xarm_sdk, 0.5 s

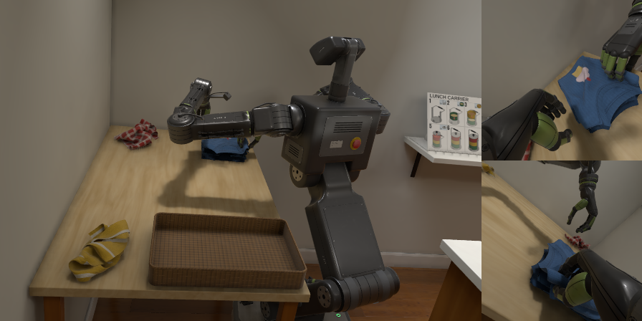R 450 99 59, 9 33 -94, 26 91 34, 16, tips 15 32 124, 21 62 125, 4 64 125, -12 59 122, -28 61 109. L 482 297 144, 0 0 -100, -90 44 0, 31, tips 15 -24 124, 21 -70 125, 4 -70 125, -13 -70 122, -28 -72 109. Base. Camera -1130 977 722, 81 -45 -38, -43 -89 13
right.set_servo_cartesian([449.7, 99.3, 58.7, 160.2, -0.2, 164.2])
right.set_gripper_position(142)
right.move_thumb(15.4, 32.0, 123.8)
right.move_index(20.5, 62.4, 125.3)
right.move_middle(3.6, 63.6, 124.7)
right.move_ring(-12.4, 59.2, 121.9)
right.move_little(-27.6, 60.9, 109.2)
left.set_servo_cartesian([481.9, 297.0, 143.8, -180.0, 0.1, -116.3])
left.set_gripper_position(278)
left.move_thumb(14.9, -23.7, 124.0)
left.move_index(21.1, -70.1, 125.3)
left.move_middle(3.8, -70.2, 124.8)
left.move_ring(-12.6, -70.3, 121.7)
left.move_little(-27.5, -72.2, 109.4)
base.move(0.0, 0.0, 0.0)

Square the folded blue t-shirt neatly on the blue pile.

right.set_servo_cartesian([448.4, 93.8, 57.6, 160.2, -0.2, 164.2])
right.set_gripper_position(454)
right.move_thumb(15.4, 13.2, 124.3)
right.move_index(20.7, 79.8, 125.7)
right.move_middle(3.6, 81.0, 125.5)
right.move_ring(-12.0, 79.7, 122.0)
right.move_little(-27.7, 82.2, 109.2)
left.move_thumb(14.9, -23.8, 124.0)
left.move_index(21.1, -70.0, 125.3)
left.move_ring(-12.8, -70.1, 122.0)
left.move_little(-27.4, -72.2, 109.3)
